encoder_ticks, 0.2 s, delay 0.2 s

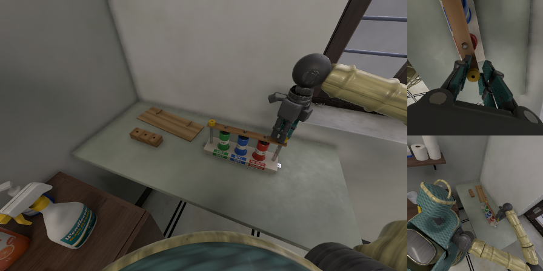R joints 126 84 71 133 -76 -100 -154, 480 -398 1064, 1 0 -100, 40 -91 0, 26. Torso joints 611. Base. Head -13 44. Camera 130 -20 1464, 71 -17 -69, -23 -97 0
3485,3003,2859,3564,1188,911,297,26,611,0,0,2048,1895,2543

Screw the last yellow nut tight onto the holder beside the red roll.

3484,3004,2858,3565,1186,912,296,41,611,0,0,2048,1895,2543
